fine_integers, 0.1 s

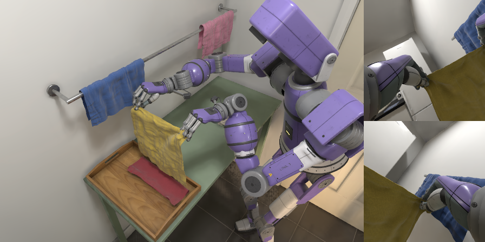R 612 -194 352, 74 22 -64, 61 18 77, 0, tips 15 40 125, 22 52 126, 4 49 126, -12 47 122. L 467 -4 352, 73 24 -64, -58 -29 -77, 0, tips 16 -45 125, 22 -56 127, 3 -48 125, -12 -47 122. Base. Camera 598 593 972, -15 -72 -68, -97 22 -2
61180,-19357,35217,14726,19716,9227,0,1526,4038,12504,2214,5158,12606,402,4851,12642,-1246,4731,12173,46682,-382,35172,-19792,12940,-6862,0,1601,-4540,12511,2168,-5584,12708,320,-4768,12542,-1243,-4695,12168,0,0,0

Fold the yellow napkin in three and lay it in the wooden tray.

61161,-19358,34877,14828,19833,9112,0,1648,5758,11875,1997,4097,12197,464,4212,12295,-1245,4805,12172,46676,-384,34797,-19846,12970,-6823,0,1690,-6274,11893,2033,-4258,12217,480,-4256,12339,-1240,-4722,12160,8,6,3
